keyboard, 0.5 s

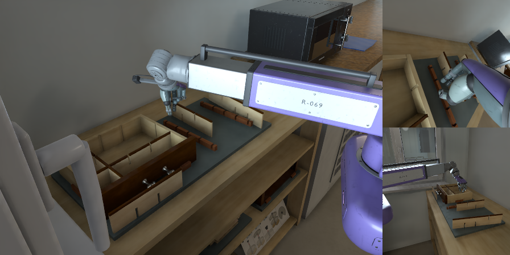R -86 504 932, 2 100 -4, 17 3 99, 15, tips 15 32 122, 23 62 123, 6 62 123, -9 32 78, -19 33 70. Base. Camera 646, -2 53 85, 100 3 0

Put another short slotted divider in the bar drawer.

> d53 f11 w84 e29 l3
